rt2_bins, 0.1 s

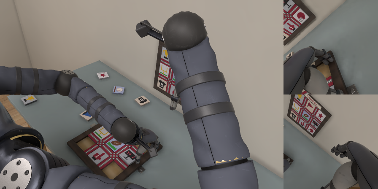R 437 -312 377, 0 0 -100, 100 0 0, 96, tips 15 -12 123, 21 106 124, 4 106 125, -13 107 122, -28 104 102. L 444 -211 33, 0 0 -100, -100 6 0, 72, tips 15 -4 125, 24 -90 126, 6 -90 126, -10 -40 66, -21 -39 60. Camera 9 -491 721, 63 47 -62, 64 -77 7

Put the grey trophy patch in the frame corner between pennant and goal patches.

0 128 128 128 128 128 128 0 128 128 128 128 128 128 128 128 128 128 128 128 128 128 128 128 129 128 128 128 128 65 128 128 128 128 128 128 128 128 128 128 128 128 128 128 128
